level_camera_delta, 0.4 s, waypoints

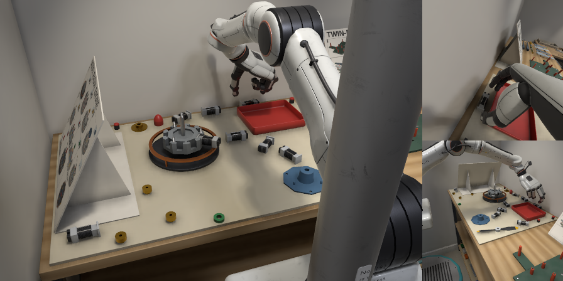R 122 535 1226, -12 93 35, 94 0 33, 78, tips 21 17 177, 34 116 178, 9 116 178, -14 57 93, -31 56 85. Base. Camera 628, -1 52 86, 100 2 0

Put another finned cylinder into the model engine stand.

R502531522500500501499t500500500i500500500m500500500r500500500l500500500
